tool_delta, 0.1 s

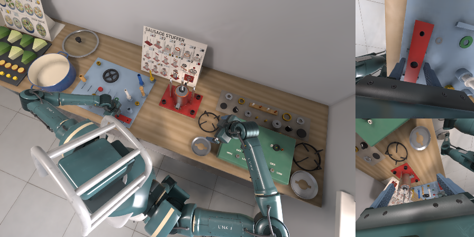R 189 755 241, -27 91 32, -61 10 -79, 110. L -371 1050 419, 0 100 0, 40 0 91, 48. Base. Camera 1081, 2 93 36, 100 -2 0

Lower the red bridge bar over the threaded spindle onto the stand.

R500500500 L500500500500500500460 B500500500
